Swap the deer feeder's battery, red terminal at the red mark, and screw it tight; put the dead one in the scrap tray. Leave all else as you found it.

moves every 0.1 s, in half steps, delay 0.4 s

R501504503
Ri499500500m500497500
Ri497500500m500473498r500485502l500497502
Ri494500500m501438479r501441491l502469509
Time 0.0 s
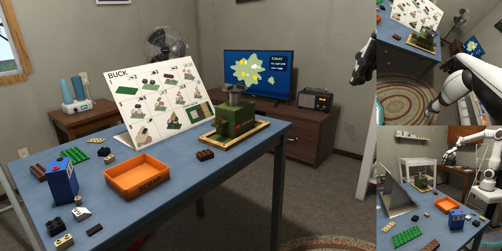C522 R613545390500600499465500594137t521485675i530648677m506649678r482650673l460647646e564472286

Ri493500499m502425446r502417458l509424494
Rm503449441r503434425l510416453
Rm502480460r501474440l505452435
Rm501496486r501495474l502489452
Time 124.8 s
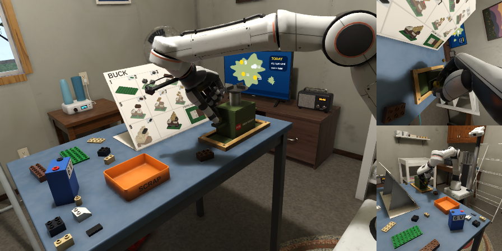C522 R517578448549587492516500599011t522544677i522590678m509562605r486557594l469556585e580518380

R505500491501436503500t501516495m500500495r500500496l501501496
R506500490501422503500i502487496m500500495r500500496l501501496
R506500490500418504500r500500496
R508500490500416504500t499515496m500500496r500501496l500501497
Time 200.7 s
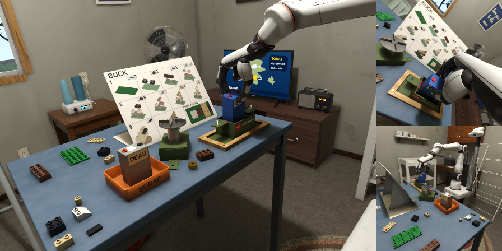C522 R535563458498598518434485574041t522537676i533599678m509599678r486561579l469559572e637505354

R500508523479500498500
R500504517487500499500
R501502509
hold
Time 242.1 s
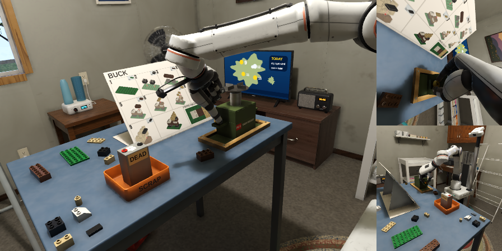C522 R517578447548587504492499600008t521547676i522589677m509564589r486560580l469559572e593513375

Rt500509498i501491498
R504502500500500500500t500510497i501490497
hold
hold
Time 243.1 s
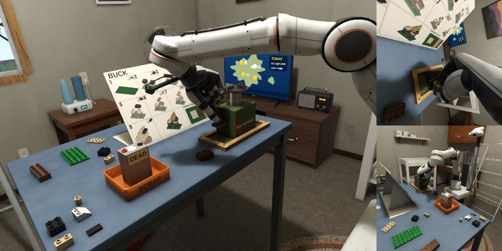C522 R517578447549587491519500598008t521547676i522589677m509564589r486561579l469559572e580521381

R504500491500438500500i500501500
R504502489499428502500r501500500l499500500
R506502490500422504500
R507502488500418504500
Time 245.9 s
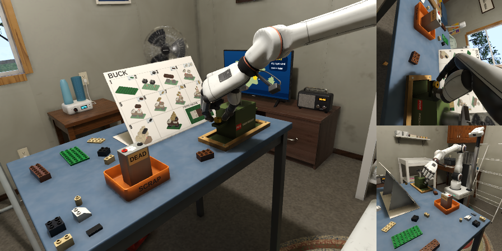C522 R518578446497587550400500495012t521542676i522589678m509561606r486557594l470555585e634504358

R498502499500534500500t501513497m500500495r500500496l501501496
R498502499500538500500m500500495r500500496l501501496
R496502500500542500500t503512497m500500496r500500496
R496502500501544498500m500500496r499501496l500501497
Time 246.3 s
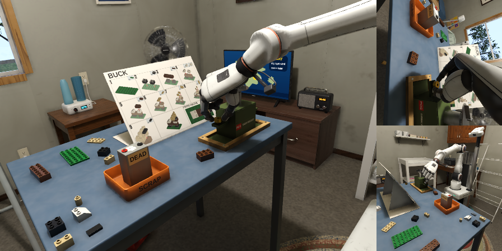C522 R518578446501587550400500502010t521544676i522588677m509562604r486557592l470555583e633504358

R497502501503544499500m500500496r499501496l500501497
R497502501503544499500m500500496r500501496l500501497
R497502503501554498500m500500496r500501496l500501497
R496502505501570498500m500501496
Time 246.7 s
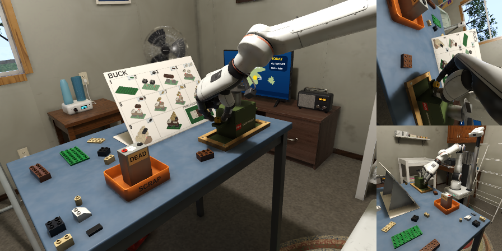C522 R518578446516587546406500533009t520545676i522587677m509562597r486557586l470557578e631504360

R495502507501582498500r499502498l500501498
R496502509501584498500m500502498l500501499
R499504508500582496500
R501502509500580496500
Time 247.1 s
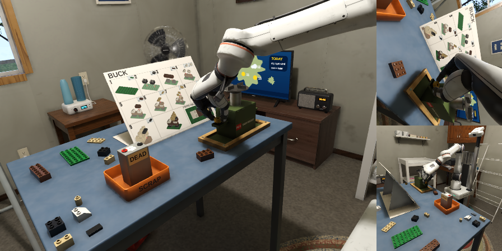C522 R517578447532587537425500566009t520545676i522587678m509562592r486559581l469558573e622504364

R501504509500576496500
R504502506500566496500
R503504503499546497500
R503504499497520497500
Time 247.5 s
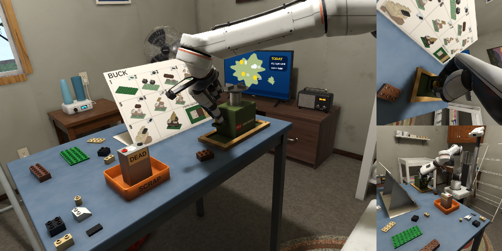C522 R517578447547587512477499597010t521545676i523587678m509564589r485560580l469559572e600510372

hold
R503502497499500497500
R503502499500500500500
hold
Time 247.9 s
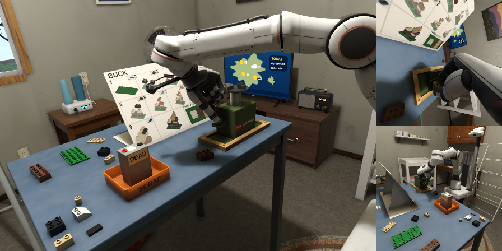C522 R517578448548587492517499599010t521545676i522587678m509564589r485560580l469559572e582520380

hold
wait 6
R503502497500498500500t502507498i501492498
R504502495498492499500t500501500i500499500r501500500l499500500
R505502493498474499500t500499500i500501500
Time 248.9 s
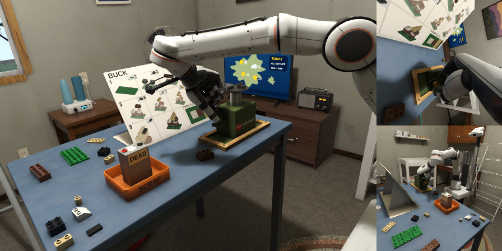C522 R517578448549587492518499598010t521545676i522588678m509564589r485560580l469559572e581521381

R505502491500456500500t500498500i500501500
R506500490501438503500t500498500i500501500
R504502489501428503500t500498500i500501500r499500500l501500500
R506500490501422503500i500501499
R507500488500420504500m500499502r499499501l501499501
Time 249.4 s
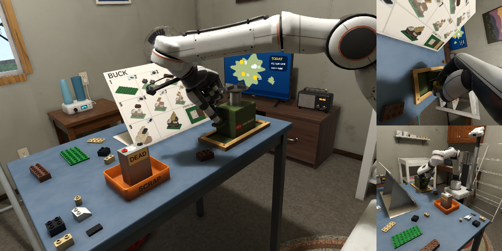C522 R517578448550586494513500599011t521545676i522589678m509564589r486560580l468559572e583519379

R509500488499416504500t500498500m500497505r500498506l501499502
R511500489499420504500i499501500m500496507r500499505l501498508
R511500494500432506500m500499509r500499509l501498505
R510500495500446506500r500499507
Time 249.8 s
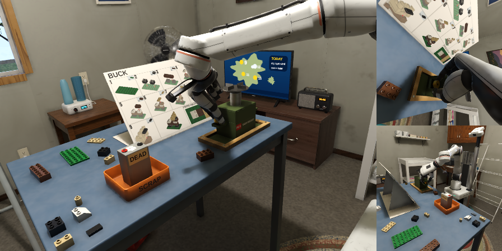C522 R517578447548586520460501592015t521542676i522591678m509564589r486560580l468559572e601509371

R510500497499452504500m500500505r500499506l501500502
R509500499499454504500m500500503
R508500501499456504500m500500503r500500502l500500502
R508500501499458504500m499501503l500500502
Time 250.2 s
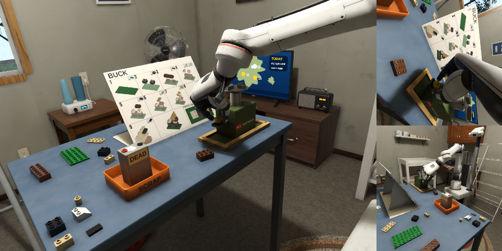C522 R518578446529586542417501556015t521540676i522593678m509560597r486558587l469557579e623504364

R506500500499462502500l500500502
R506500500499464502500m500501502l501500502
R506500502499466502500
R503500503499478502500l501499501
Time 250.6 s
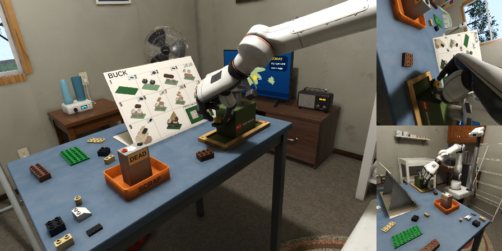C522 R518578446513586549403501524016t521540676i522593678m509561602r486557593l469557581e632504360

Rl500499501
R502502501l500499501
hold
hold
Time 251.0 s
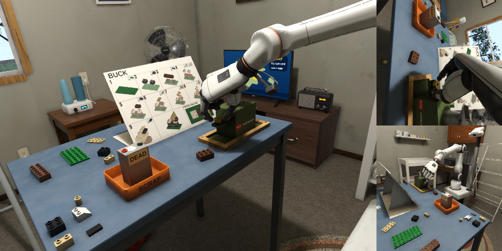C522 R519578446499586551400501497016t521540676i522593678m509561605r486557594l470556583e634504358

hold
Rt500504500i500497500
R502502501500502500500
R502502501500504500500t500504500i500497500
R501502498499504502500t500498500i500497500
R500502500500504500500t500498500i500496500
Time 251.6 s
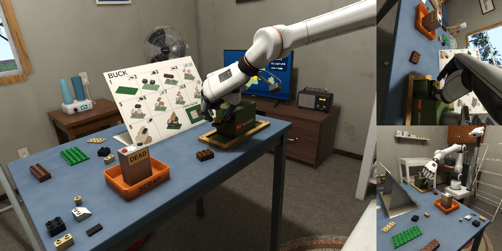C522 R518578446497587550400500493016t521540676i522593678m509561605r486557594l469555584e634504358

R500502500500508500500t501505499i500497499r500500499
R498502499500518500500t501511498i501492498m500500496r500500496l501501497
R498502499500528500500t502515496i502488496l501501496
R496502499500536500500i502487496m500500495r500500496
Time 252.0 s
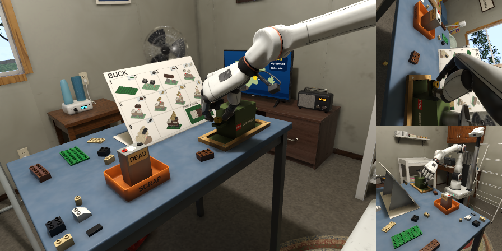C522 R519578446498587550400500496013t521542676i522590678m509562605r486557594l469555584e634504358

R496502500500540500500i502487496m500500495r500500496l501501496
R496502500500542500500t503513497r500500496
R496502500503544499500m500500496r500501496l501501497
R497502501503544499500m500500496r500501496l500501497
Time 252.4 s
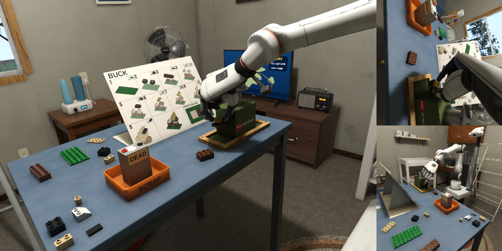C522 R518578446504587549400500508009t521545676i522588678m509562602r486557590l470556581e633504358

R497502501501544498500
R497502503501556498500m500500496r500501496l500501497
R495502507501572498500
R495502509501582498500m500501497r499502498l500501498
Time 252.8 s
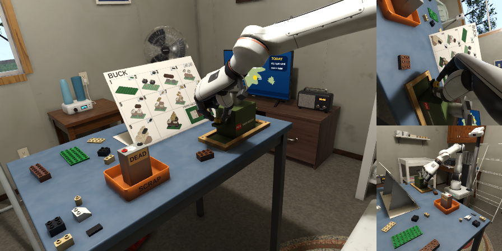C522 R518578446521587545409500542008t520545676i522588677m510562596r486558585l470557577e629504361

R495502509501584498500
R496502509501582496500m499502498r499502499
R500502511500580496500
R501502509500574496500
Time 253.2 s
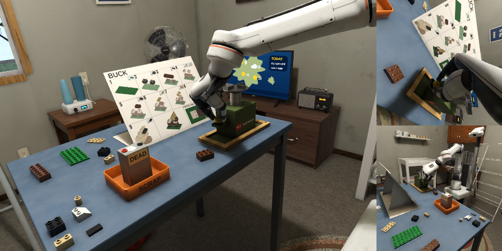C522 R518578447538587531437500578008t521546676i522588677m510562591r486558581l469559573e616505366

R503502508499566497500
R503504503499544497500
hold
hold
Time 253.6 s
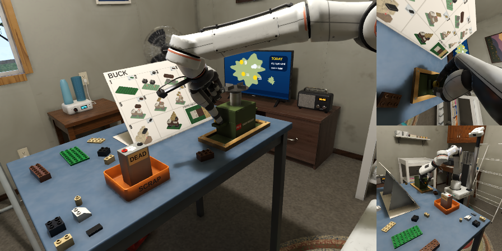C522 R517578448548587504492500600010t521545676i522588677m509564589r486560580l469559572e593513375

R503502497499500497500
hold
hold
R503502497498498499500t503511497i501490497
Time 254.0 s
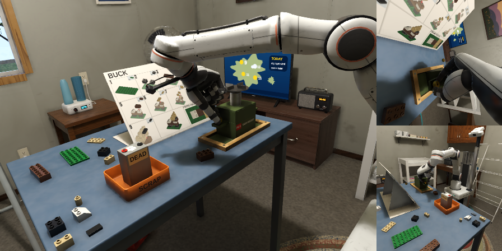C522 R517578448548587492518500598009t521546676i522588677m509564589r485560580l469559572e581520381

R503502497498492499500t501505499i500496499
R504502495500474500500t500499500i500501500
R505502493500456500500
R505500491499438502500t500498500i501501500
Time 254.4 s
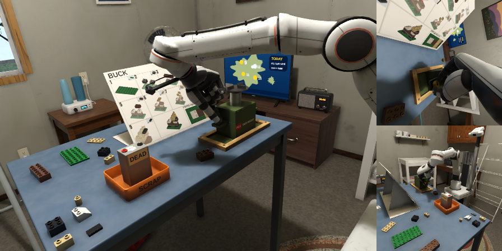C522 R517578448549587492517499598009t521546676i522588677m509564589r486560580l469559572e581521381

R504502489499428502500i500501500
R507500488500424504500
R507502488500418504500
R511500489500414504500t500498500m500501504r500498505l500500503
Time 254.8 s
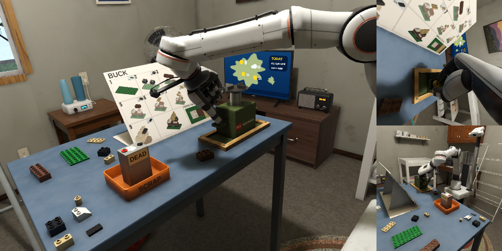C522 R517578447551586503494500600013t521544676i522590678m509564589r485560580l469559572e586517378

R511500489500418504500m500498509l500499505
R511498494500434506500t500498500i499501500m500499507r501499504l499499505
R510500495498446506500m500496507r501497505l501497506
R508502497499452504500m500498506r500497505l501499504
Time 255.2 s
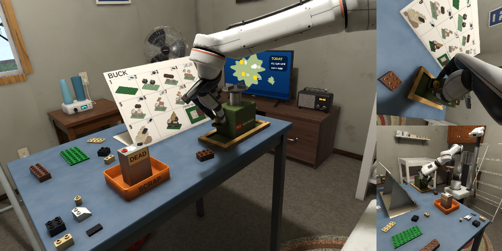C522 R517578447542586530440501580014t521543676i522591678m509564589r486560580l469559573e607507369

R508502497499454504500m500498505r500498504
R509500499499456504500m500500503r500500503l501500502
R508500501499458504500m500501503
R508500501499462502500r500501502l500499502
